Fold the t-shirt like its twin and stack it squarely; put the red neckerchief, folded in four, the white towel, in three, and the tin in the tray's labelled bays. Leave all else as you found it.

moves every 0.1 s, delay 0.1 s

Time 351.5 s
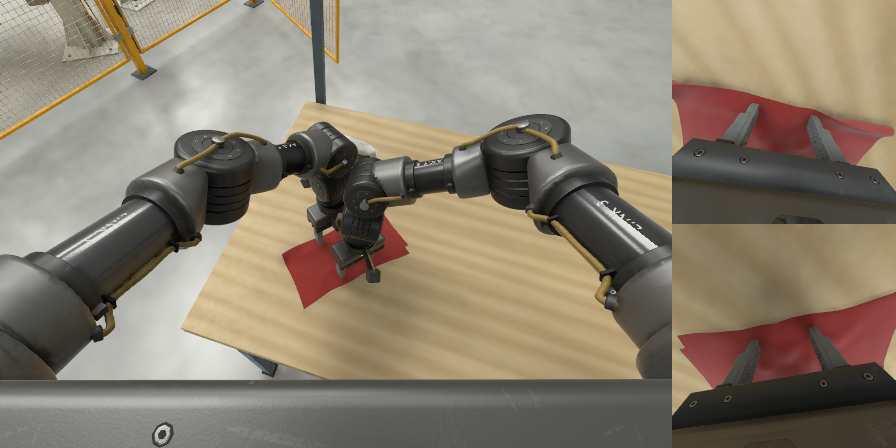C558 R513687333498600503414500449067e565585325 L500687355501600497586500551067e461587320 E500558

R500502499 L500502500
R500501500500500500500 L500501500
hold
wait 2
R500501500 L500501500
R500502500
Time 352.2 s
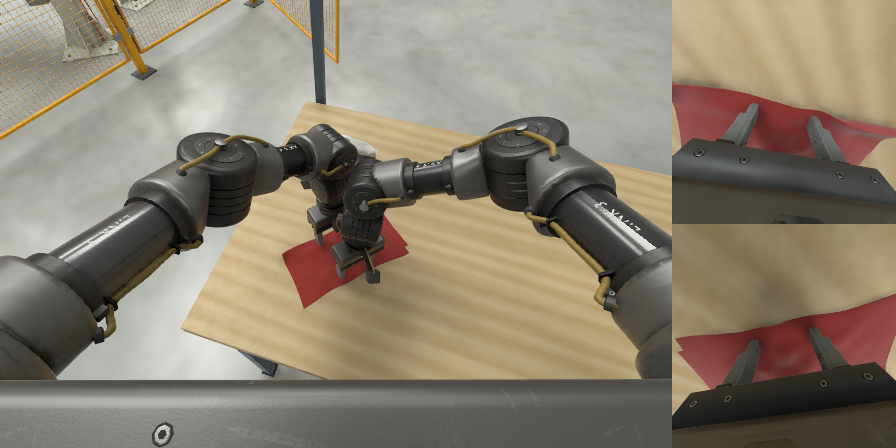C558 R513687333498600503414500450067e565586325 L500687355501600497586500550067e462588319 E500558

R500502499 L500502500
R500503500
R500502500 L500502499
R500502500500500500491 L500502500500500500492
hold
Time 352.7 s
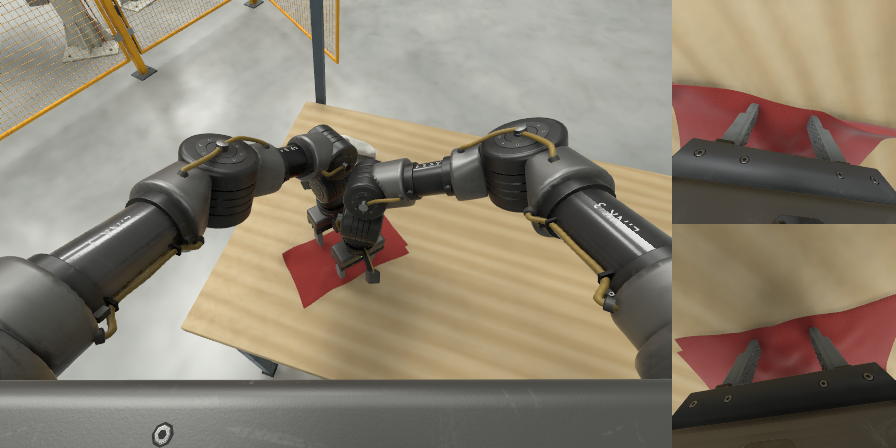C558 R513688333498600503414500450065e565586325 L500688355501600498586500550062e462588320 E500558

R500502500500500500495
R500502500500500500503 L499502499500500500503
R500502500500500500496 L499502500500500500495
L500502500
hold
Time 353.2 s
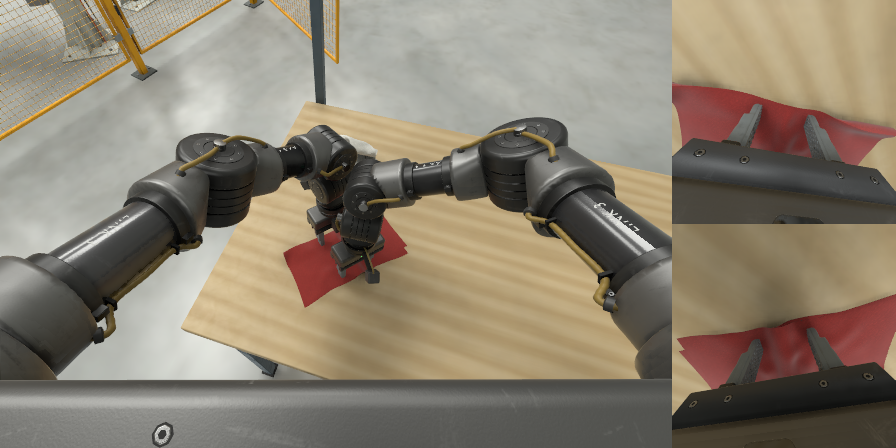C558 R513688333498600503414500450055e565586325 L500688355501600498586500550058e462588320 E500558

hold
R501502500500500500492 L500502499499500500493
hold
R500502500500500500503
hold
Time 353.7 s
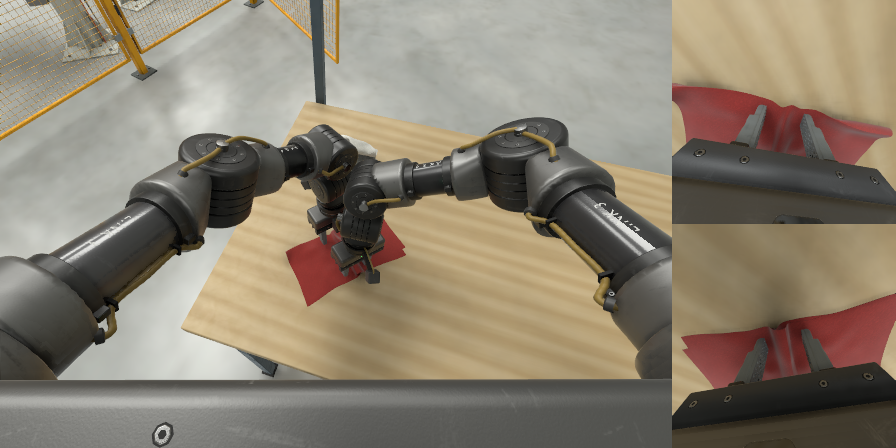C558 R513688333498600503414500450047e565586325 L500688355501600497586500550048e462588320 E500558

R500502500500500500495 L499502500500500500494
R501502500500500500490
hold
R500502500500500500504
R500502500500500500497 L500502500500500500494
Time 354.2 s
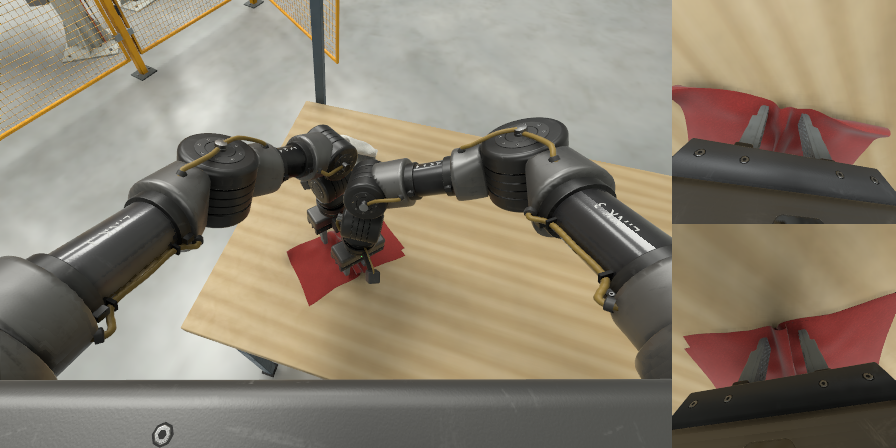C558 R513688333498600503414500450040e565586325 L500688355501600498586500550042e462588320 E500558

hold
hold
hold
R500502500500500500492 L500502500499500500493
hold
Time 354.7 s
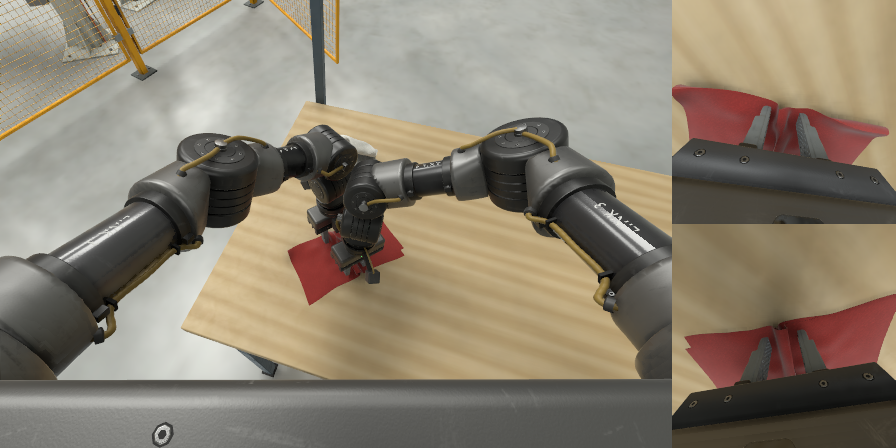C558 R513688333498600503414500450031e565586325 L500688355501600498586500551030e462588320 E500558

hold
L499502499500500500503
R501502500499500500495 L499502499500500500495
hold
R500502500500500500500 L500502500500500500490
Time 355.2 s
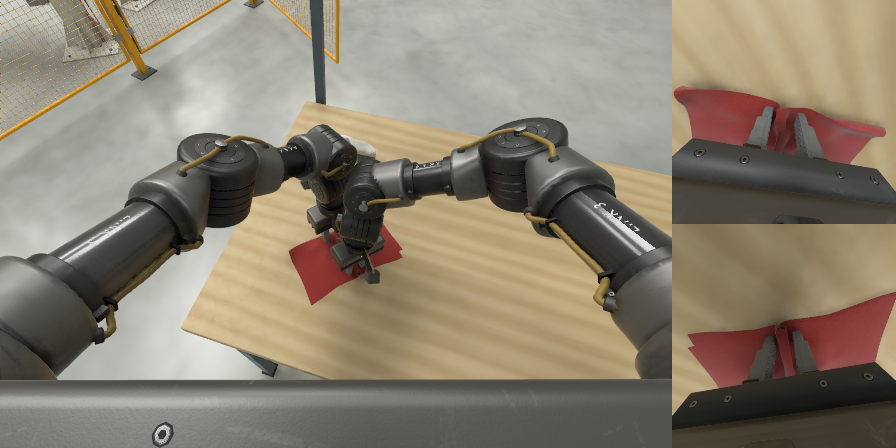C558 R513688333498600502414500450025e565586325 L500688355501600497586500550025e462588320 E500558

hold
L500502500500500500503
hold
hold
hold
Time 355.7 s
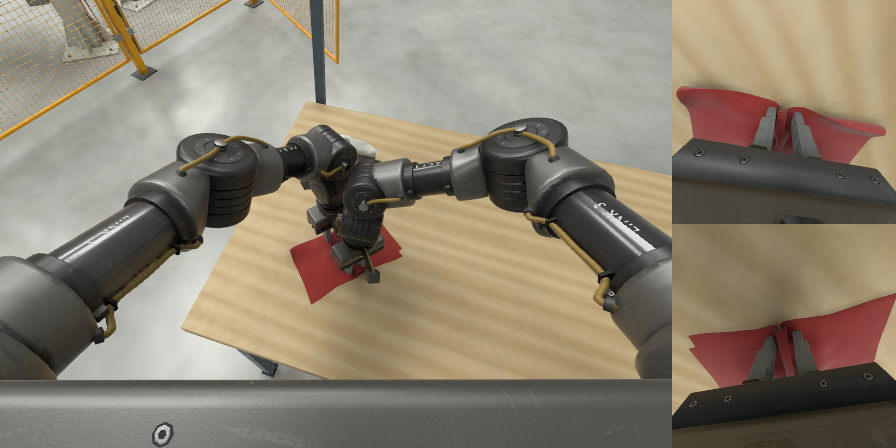C558 R513688333498600503414500450025e565586325 L500688355501600498586500550025e461588320 E500558

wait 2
R500502500500500500490 L500502500499500500490
R500502500500500500490 L500502500499500500490
R500502500500500500490 L500501500500500500490
R500501500500500500497
R501502500500500500504 L499502500500500500503
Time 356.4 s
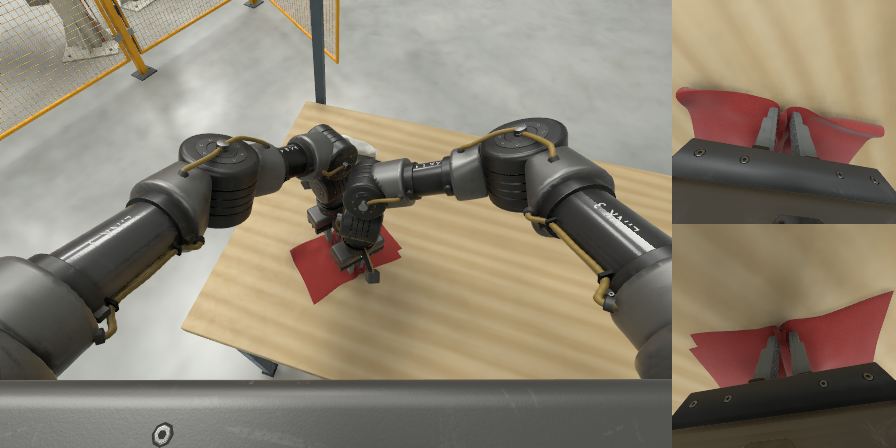C558 R513688333498600503414500450015e565586325 L500688355501600497586500550016e461588320 E500558

hold
hold
R500501500
R500501500500500500490 L500501500500500500491
R500502500500500500490 L500501500500500500491
R500502500500500500490 L500502500500500500491
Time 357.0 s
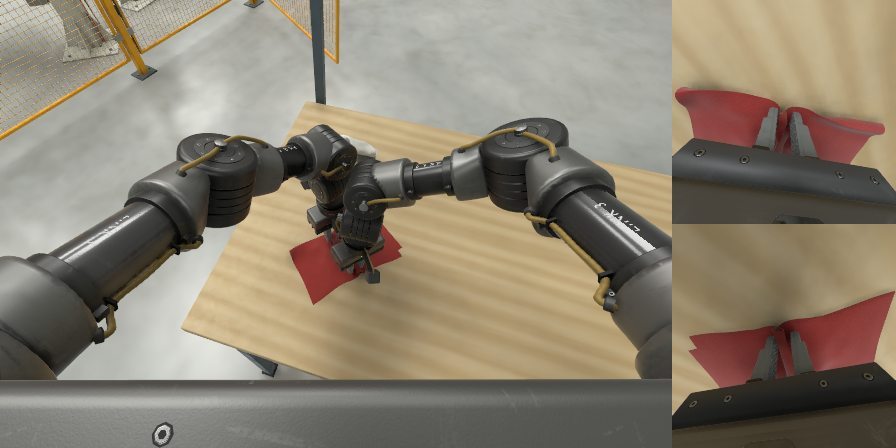C558 R513688333498600503414500450019e565586325 L500688355502600498586500550012e461588320 E500558

R501502500500500500493
R501501500500500500494 L500501500499500500494
hold
R500502500 L500502500
hold
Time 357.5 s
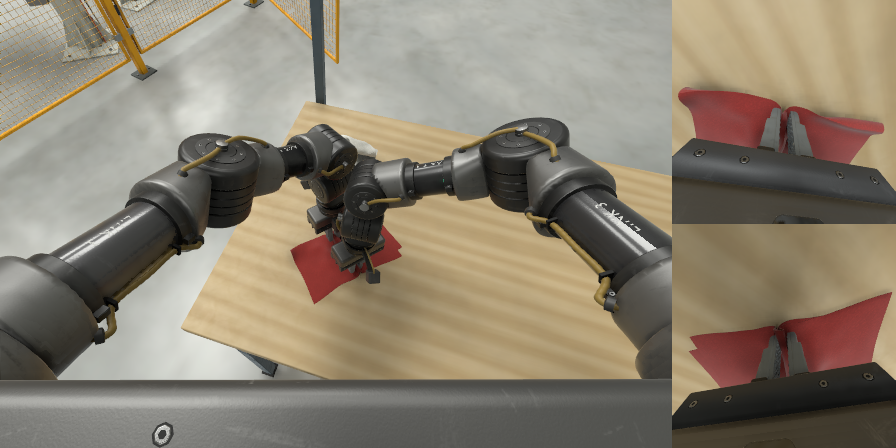C558 R513688333498600503414500450011e566586325 L500688355502600497586500550009e462588319 E500558

hold
L500501500
hold
L500502500
hold
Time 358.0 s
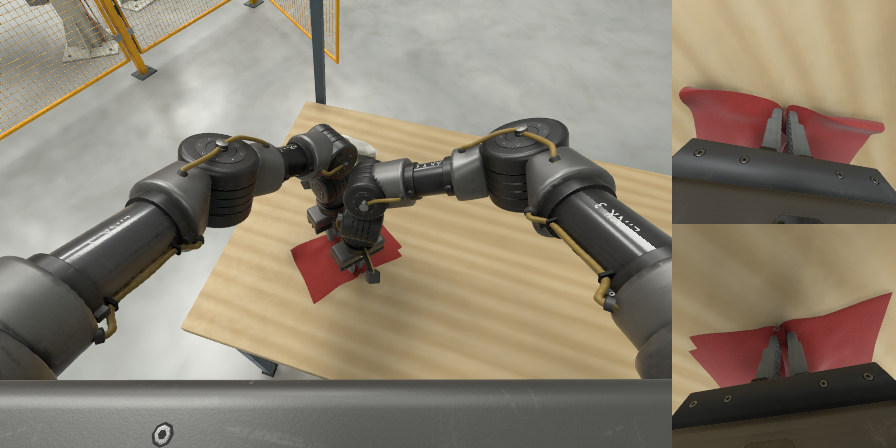C558 R513687333498600503414500450011e566586325 L500688355502600497586500550008e462588320 E500558

R501501500
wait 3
R500500500 L499500500
R500498500 L500498500
R500495500 L500495501
R500492500 L500493500
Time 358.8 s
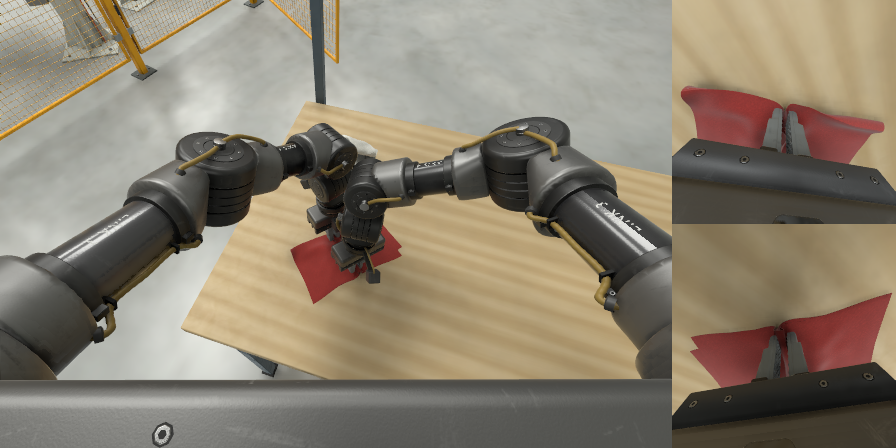C558 R513687333498600503414500450011e566585325 L500687355501600497586500550004e461587320 E500558

R500490500 L500490500
R500489500 L500489500
R500488500 L499488500
R500488500 L499488499
R500489500 L500488500
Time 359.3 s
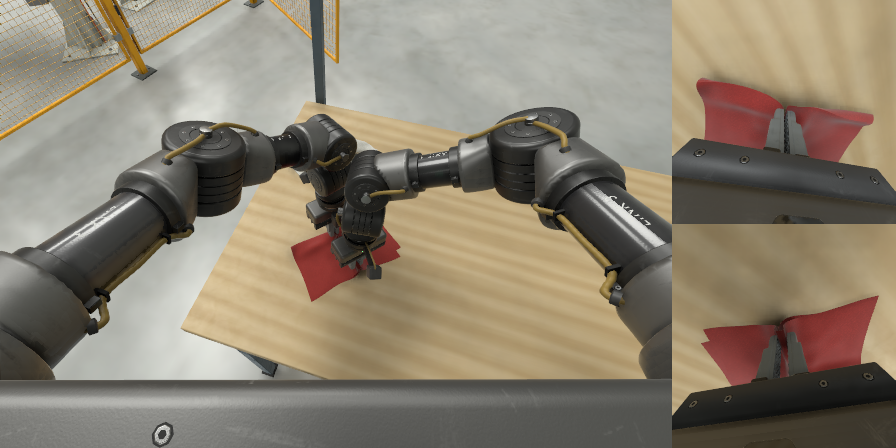C558 R513680333498600503414500450011e567582326 L500680355502600497586500550003e457584322 E500558

R500489500 L500489500
R500488500 L500489500
R500488500 L500488500
R500490499 L501489500
R500492499 L500491500
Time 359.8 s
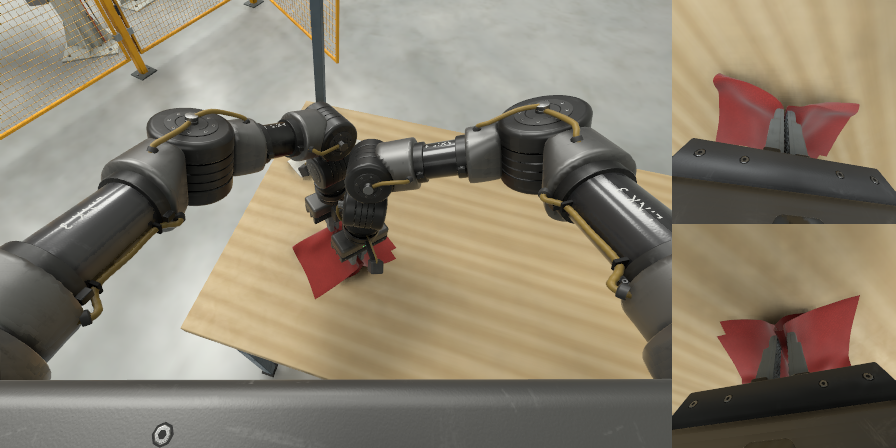C558 R513675333498600503414500450011e568578327 L500674355502600497586500550003e455581324 E500558

R500493500 L500494499500499500500
R500495500 L500496499
L500498500
R500499500
hold
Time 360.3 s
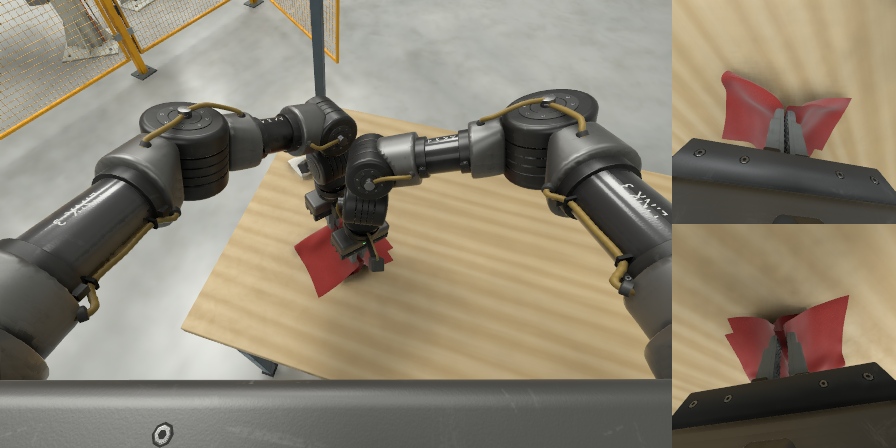C558 R513673333498600503414500450011e569577327 L500673355502600497586500551003e454580325 E500558

hold
hold
hold
hold
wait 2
R500502500 L500501499
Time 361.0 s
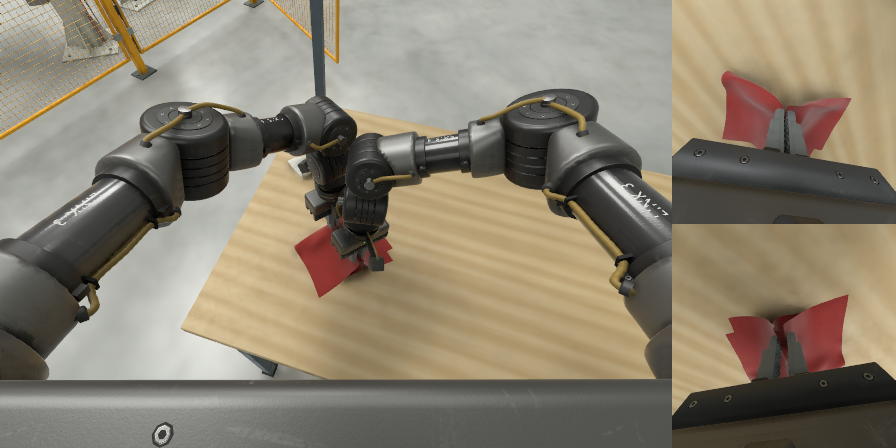C558 R513673333498600503414500450011e569577328 L500673355502600497586500551003e454580325 E500558

R500504500 L500503499
R500506500 L500506500501501500500
R499507500500500500507 L500507500
R499507500 L500507500
R500506499500500500517 L500506500
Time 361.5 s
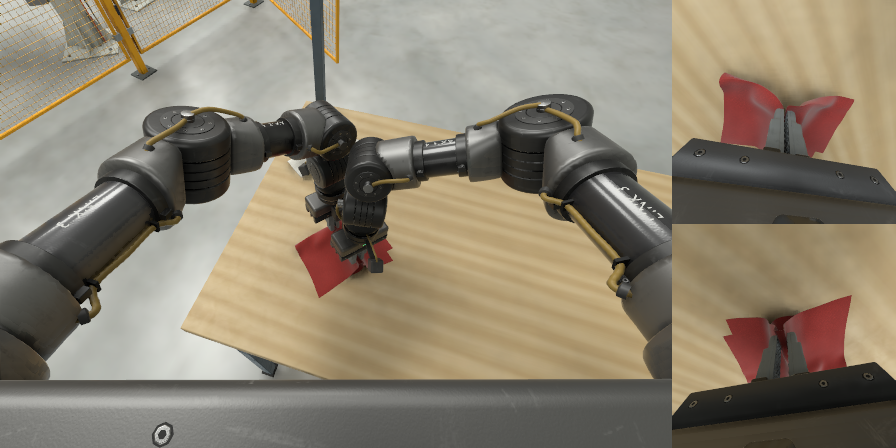C558 R513676333498600503414500450012e568579327 L500676355502600498586500550003e454581324 E500558

R500504499 L500504500
R500502499500500500521 L500502500
R500501500 L500501500
R500502500500500500514e497497501 L500501499
R500504500e497500500 L500501500
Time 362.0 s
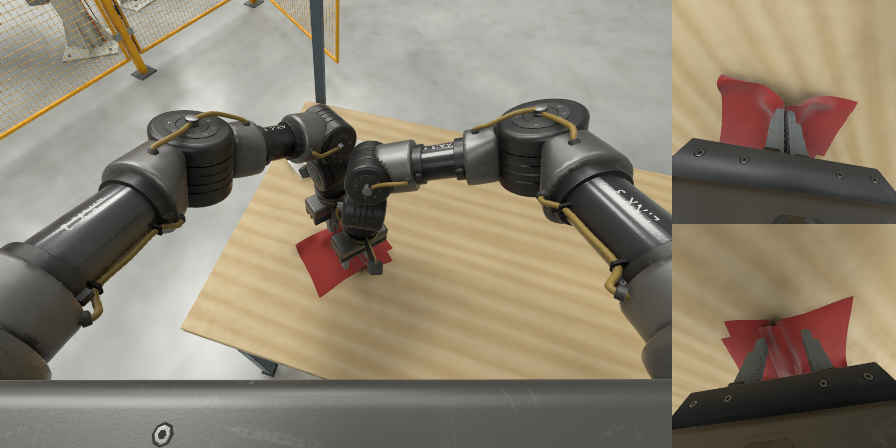C558 R513678333498600503414500450056e567580327 L500677355502600498586500550003e455582323 E500558

R500506501e498503499 L500501500
R500509501 L500501500
R500510501 L500501500
R500511501 L500501501
R500510501500500500503 L500501501
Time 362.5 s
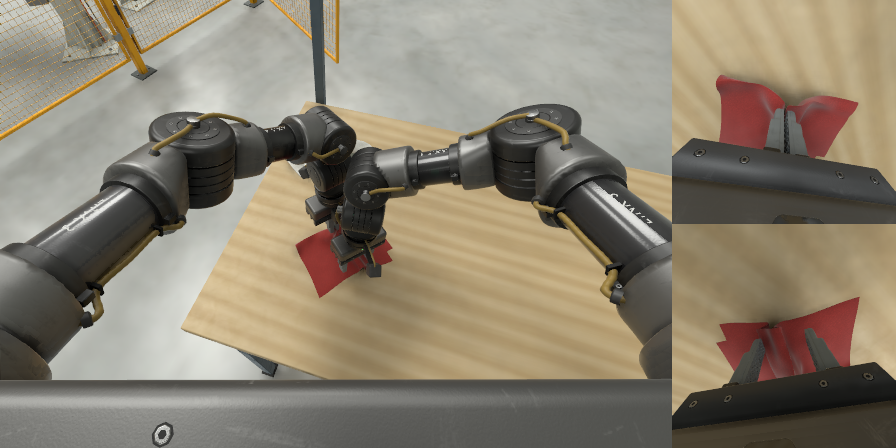C558 R513682334498600503414500450056e566582326 L500678355502600498586500550003e455582323 E500558

R500509501 L499501500
R500508501 L499501500
R500506501
R500505500 L500501500
hold
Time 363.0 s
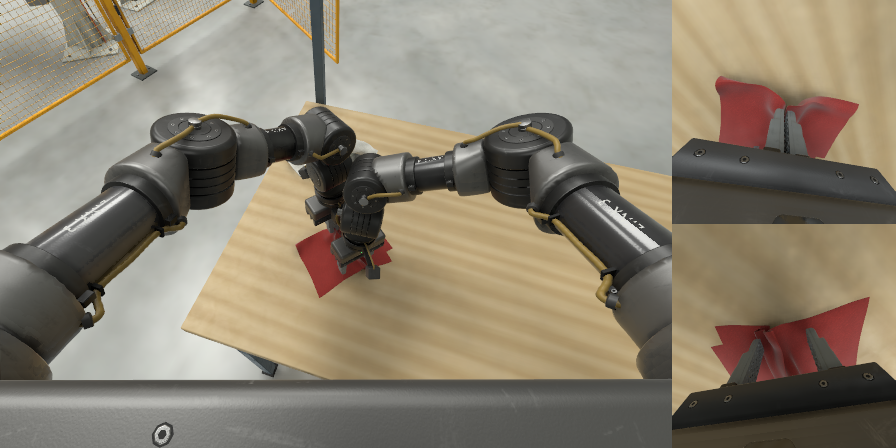C558 R513685334499600503414500450059e566585325 L499679355502600498586500550003e456583323 E500558

hold
hold
hold
hold
hold
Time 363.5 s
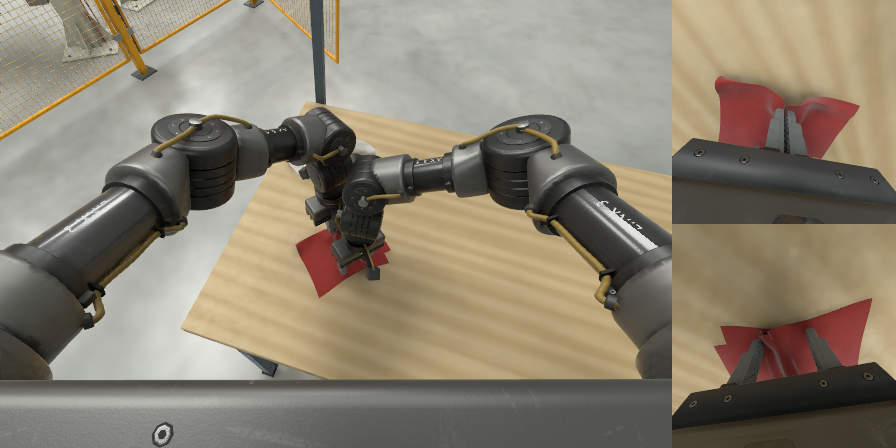C558 R513686334499600503414500450059e565585325 L500679355502600498586500550003e456583323 E500558

hold
hold
R500497500 L500499500500500500505
R500495500 L500500500499500500517
R500493500
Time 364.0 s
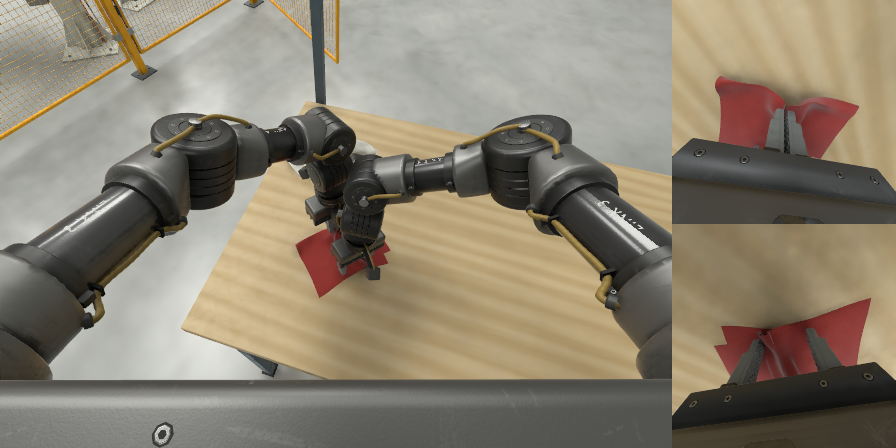C558 R513685334498600503414500450059e566585325 L500679355502600497586500550013e456583323 E500558

R500490500 L500499499500500500517
R500485500 L500495500500500500500
R500480501500500501497 L499490500
R502479501 L498486499
R505480503500499500481 L495485497500499500489
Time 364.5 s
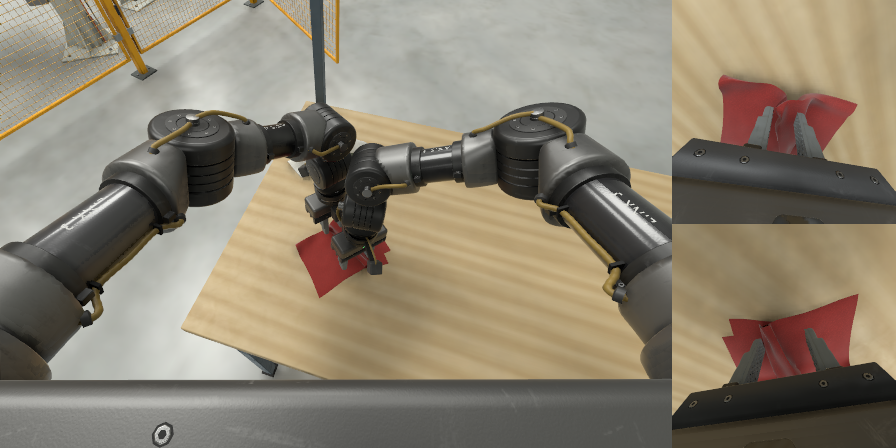C558 R513677334497600503414499450056e569580327 L499675355502600497586500550030e454581324 E500558

R512488507499497499500e509486504 L488489492500497500500
R519495511499495499477 L481495488501495501482
R523500514499495499500 L476498486501495501500
R523501514499495499477 L476500485501495501491e468498502
R523501513498495499500 L478500485501495501500e474493503
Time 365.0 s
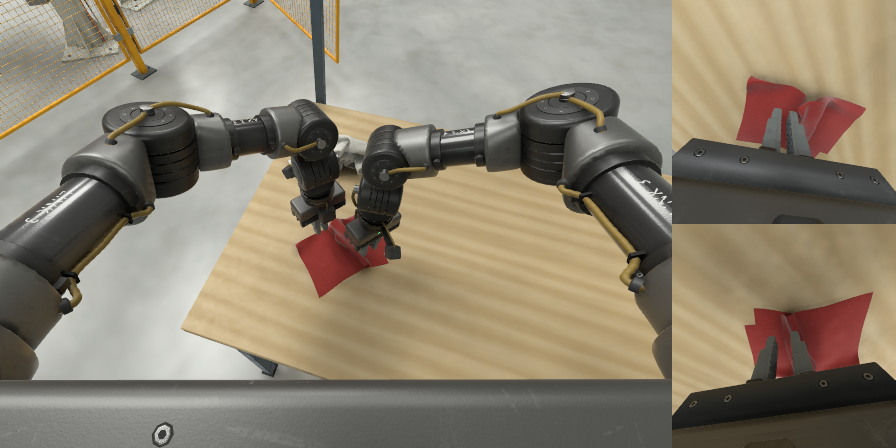C558 R524674340499600501418499442000e575575328 L489672348501600499582500558000e439580326 E500558

R521501512499495499500 L482501484501495501500e478493502
R514503508 L491503481e486499500
R506505504500499500500 L502505478e496505498
R502506502 L508507475499500500500e502508497
R500506501 L510507475
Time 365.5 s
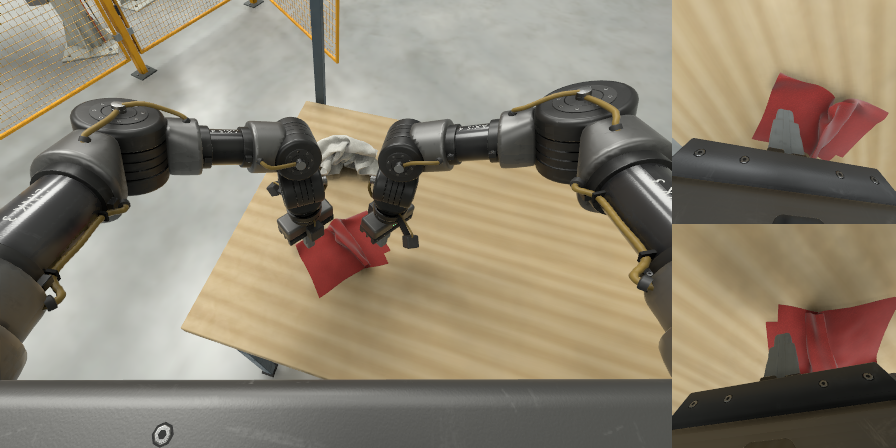C558 R529676344499600500420499440000e578575327 L487675337500600500580500561000e433580326 E500558

R499505501 L510507475
R499505502 L510507476e508504499
R500505501 L510506478e510499501
R500505501 L508505482e509498501
R500503501 L506504487e505502499
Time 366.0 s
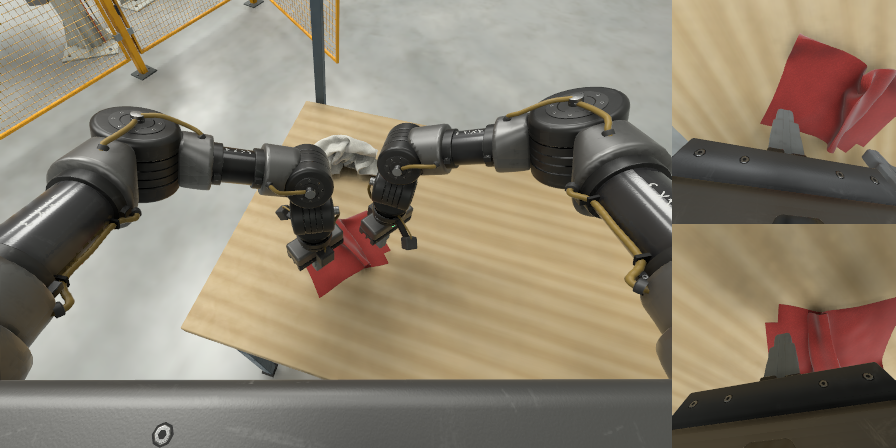C558 R529679344499600500420499440000e577577327 L492677327500600500580500560000e437582325 E500558

R499502500 L504503490
L502501494
hold
R500500500
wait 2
R501501498500502500500 L500501500
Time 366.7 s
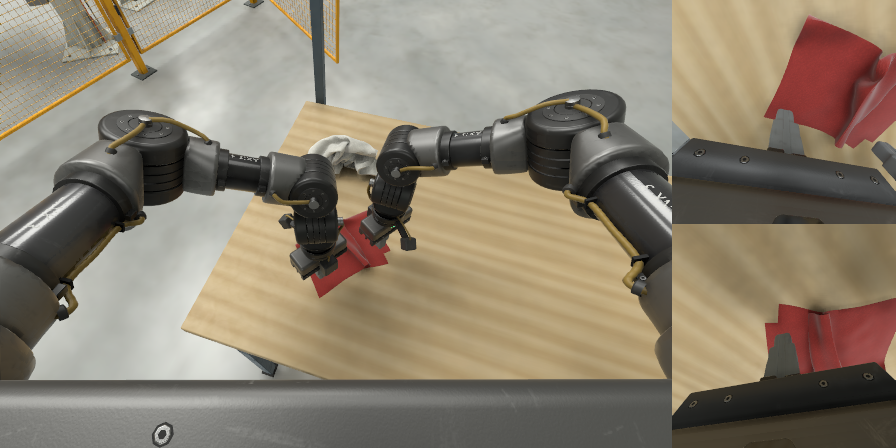C558 R528679344499600500420499440000e577577327 L493678324500600499580500560000e438583325 E500558

R501502496500504500500 L500503499500501500500
R502503493500507500500 L501505497500503500500
R503504491500509500500 L501507497500504500500
R504506488500511500500 L501509496500505500500
R505508487500513500500 L501510496501505500500
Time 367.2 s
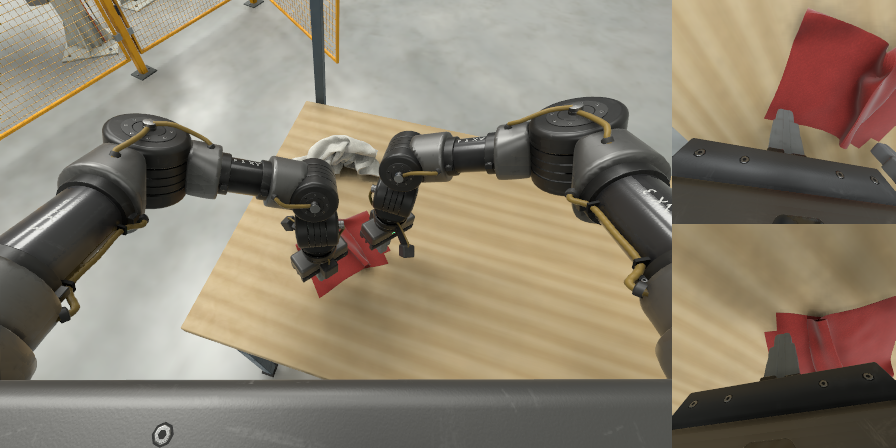C558 R530681341499600500413499451000e580580326 L493681323500600499583500556000e439585324 E500558

R505508486500514499500 L502510496501505500500
R504508487500513499500 L502509496500505500500
R502509491500508500500 L501509497
R501510496500503500500 L500509499
R500508499 L500508500
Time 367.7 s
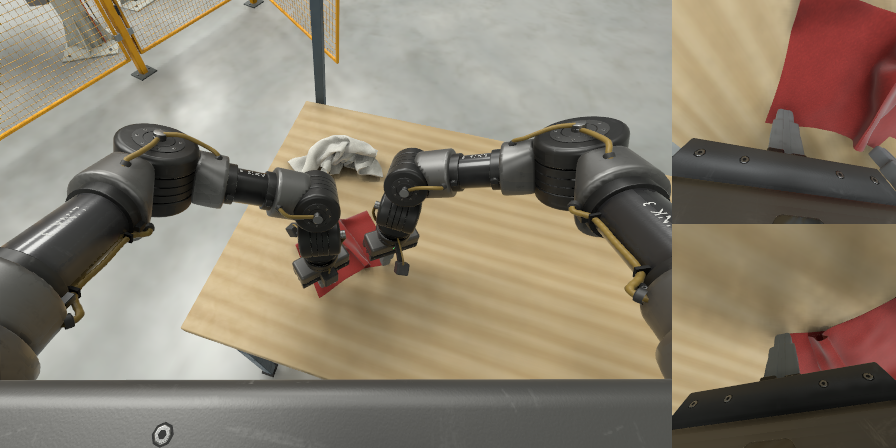C558 R531686336500600500406500467000e582585324 L494686322500600500586500551000e440588323 E500558

R500507500 L500506500
L500503499
hold
hold
hold
R500500500
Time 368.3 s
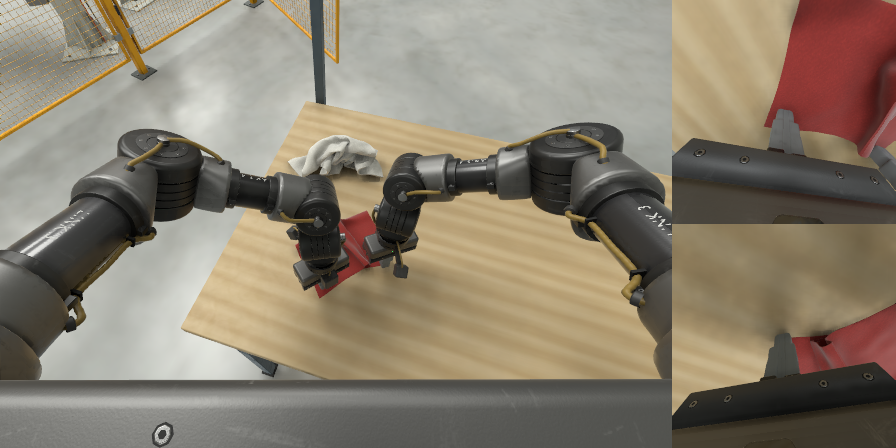C558 R531688336500600500406500467000e581586323 L494688322500600500586500551000e441589322 E500558

R500501500
L500501500
R500501500
R500502500
R500501500
R501501501500499500500
R501501502500498500500
R502501503500497500500
R503501504500497500500
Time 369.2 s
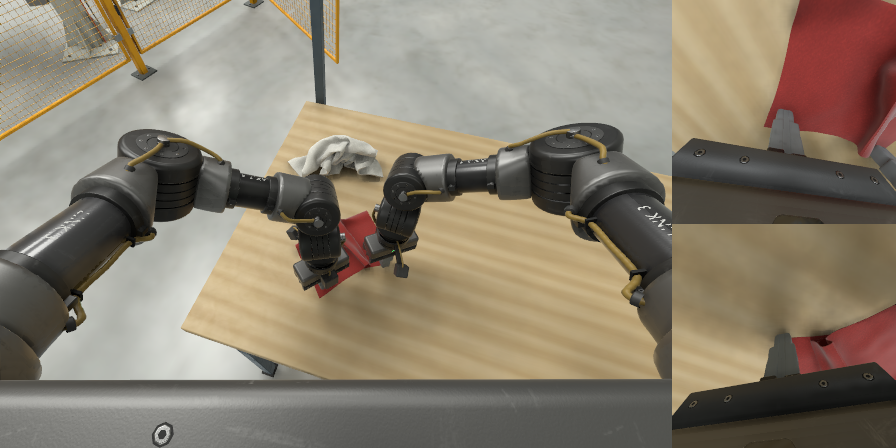C558 R532688336500600500406500465000e581586323 L494688322500600500586500551000e441589323 E500558

R504501505500496500500
R504501506500495500500
R504501506500495500500
R503501506500496500500
R503501506500496500500
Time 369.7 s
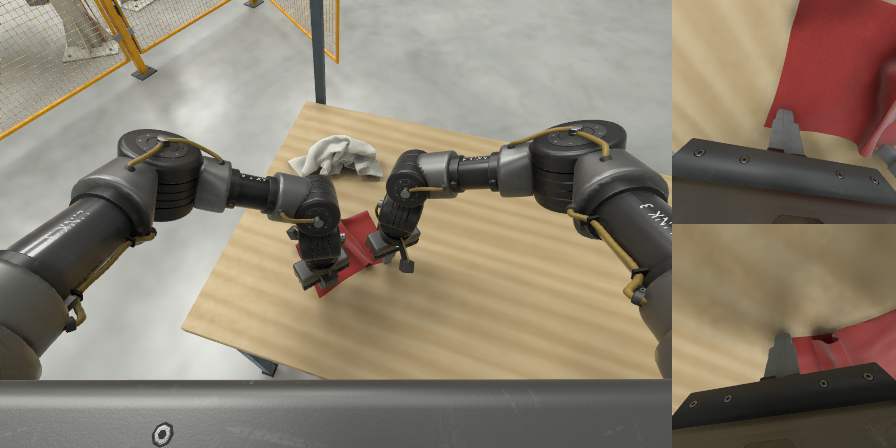C558 R533688339500600500410500457000e582585324 L494688322500600500586500551000e441589323 E500558

R503501505500495500500
R503501504500496500500
R503501504500497500500
R503501503500498500500
R502501502
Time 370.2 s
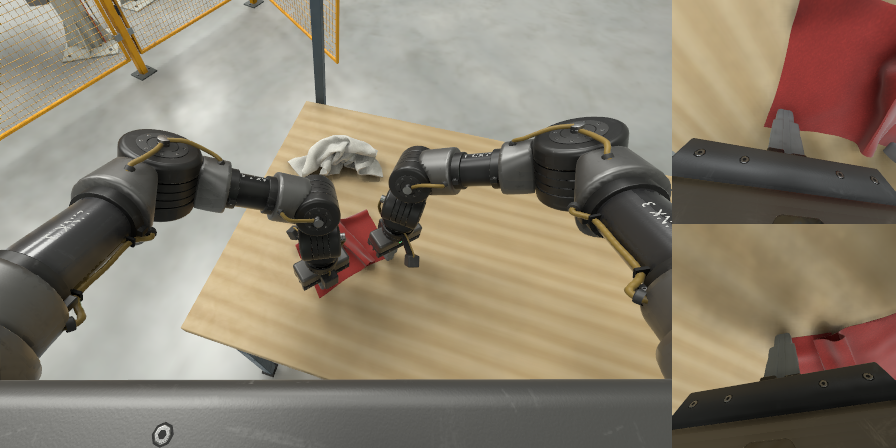C558 R535688341500600500412500452000e582584324 L494688322500600500586500551000e441589323 E500558

hold
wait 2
R500500500
R500498500500499499500
R500495500
R499492500
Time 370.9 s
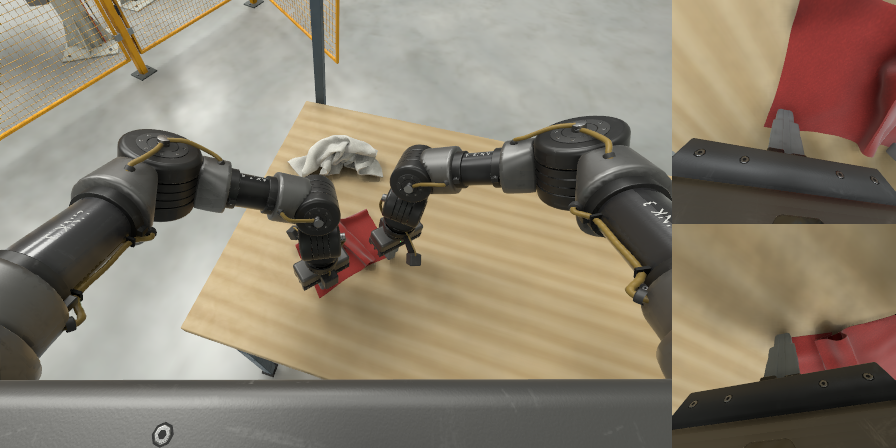C558 R535688341500600500413500451000e582584324 L494688322500600500586500551000e441589322 E500558

R498492503
R496494505
R495496507
R494497508
R494497508
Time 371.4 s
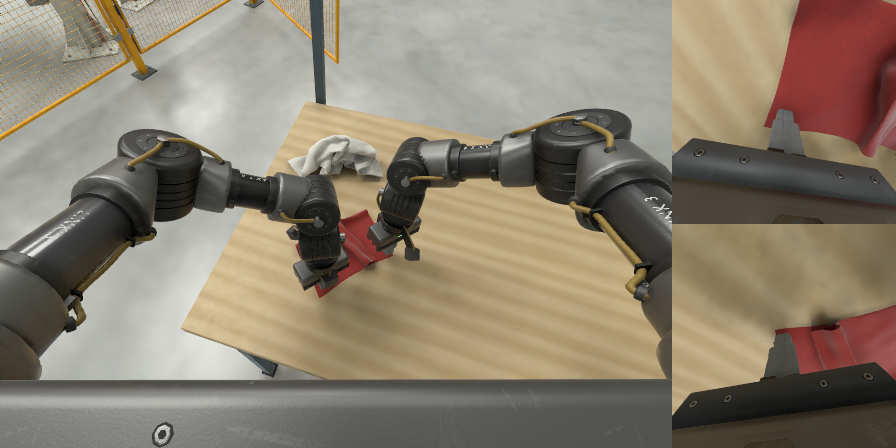C558 R533684344500600500413500451000e580582325 L494688322500600500586500551000e441589323 E500558

R495498507
R496499506
R498499504
R499499502
hold
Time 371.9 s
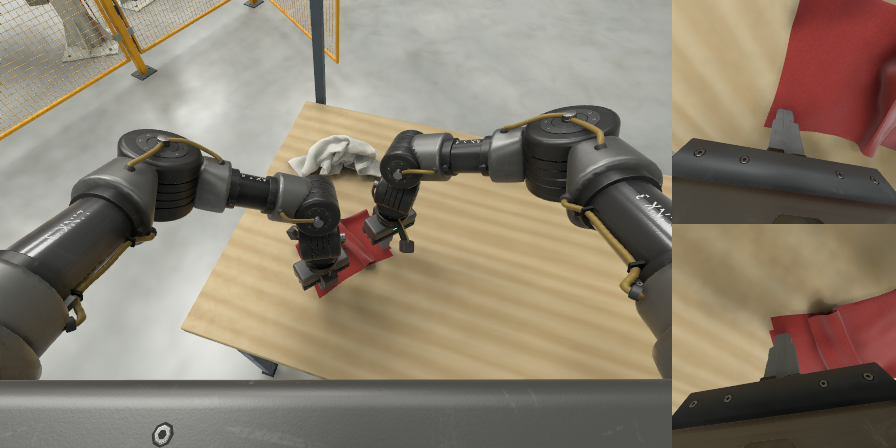C558 R531684346500600500413500451000e578581326 L494688322500600500586500551000e441589322 E500558

hold
R500502500
R499503500
R499505500
R499506500
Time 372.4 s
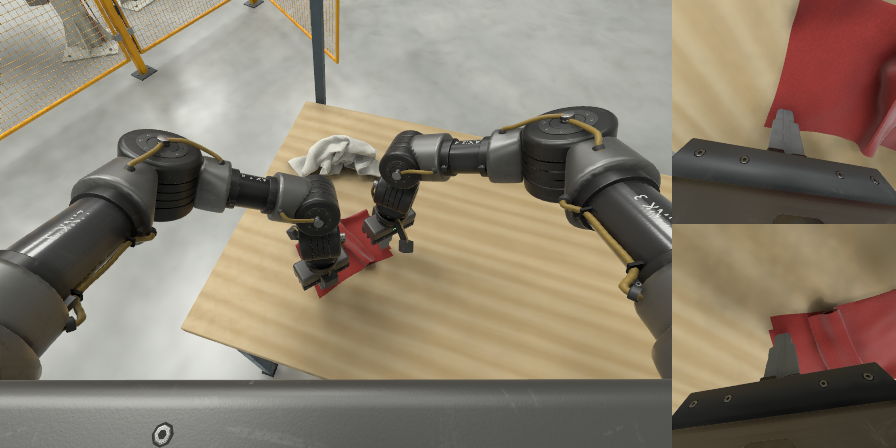C558 R531685347500600500413500451000e577582325 L494688322500600500586500551000e441589323 E500558

R499507500
R499506500
R500505500
R500504500
hold
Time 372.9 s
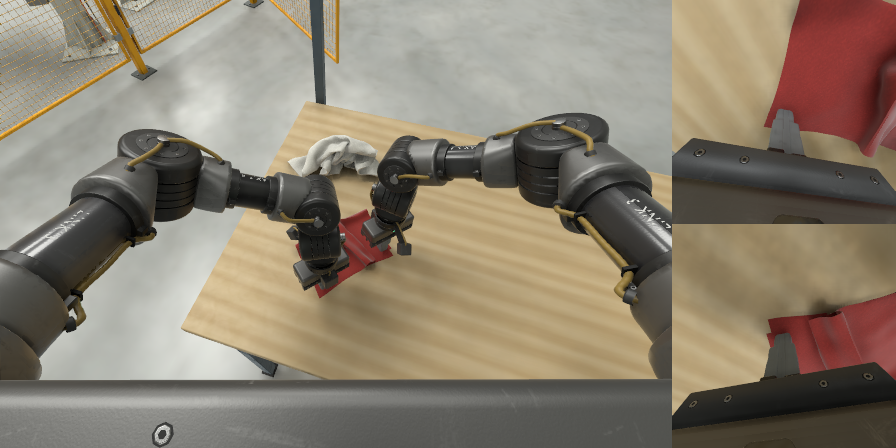C558 R531688347500600500413500451000e576584325 L494688322500600500586500551000e441589323 E500558

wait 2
R500500500500501500500
hold
R500501500 L500501500500501500500
hold
R500502500 L500500500
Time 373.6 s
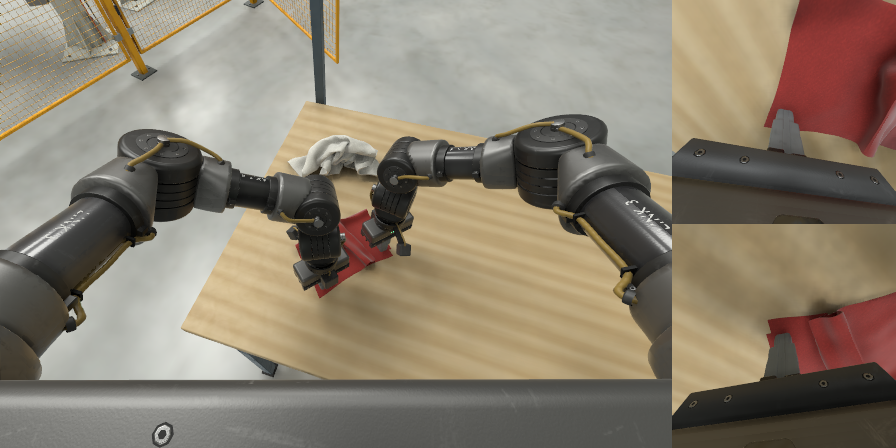C558 R531688347500600500413500451000e576584325 L494688322500600500586500550000e441589323 E500558

hold
R501501500 L499501500
R502501500 L498501500
R503501501 L497501498500499500500
R505501502 L496501498
R507501503 L494501497500500500500
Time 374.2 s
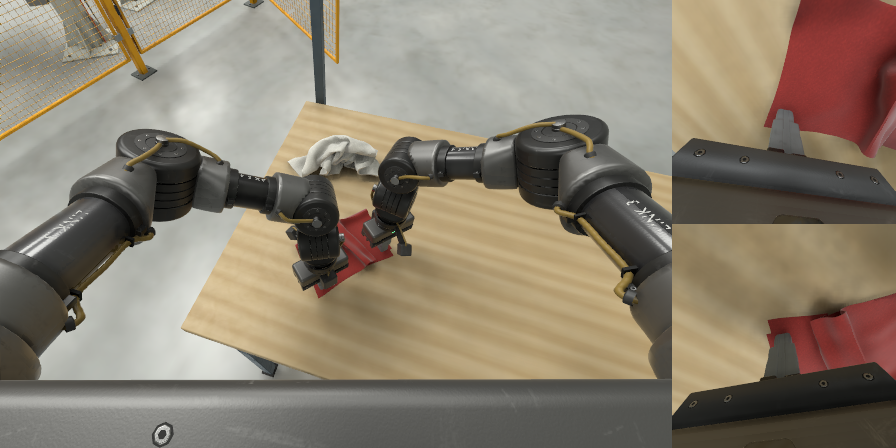C558 R531688347500600500413500451000e577584325 L493688321500600500586500551000e440589323 E500558

R508501503 L493501496
R509501503 L493501496
R509501503 L492501496
R509501503 L492501496
R509501504 L492501496
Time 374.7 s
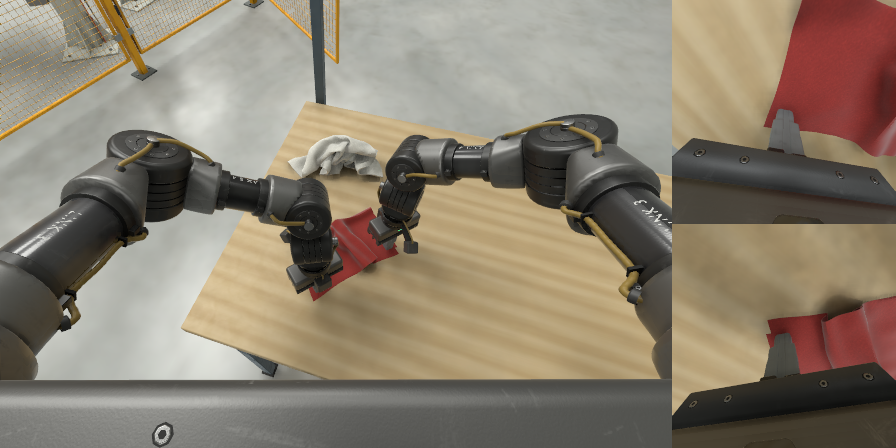C558 R535688348500600500413500451000e580584325 L490688320500600500586500551000e436589323 E500558

R509501504 L493501496
R509501504 L493501496
R509501503 L493501495
R510501503 L492501495
R509501503 L492501496
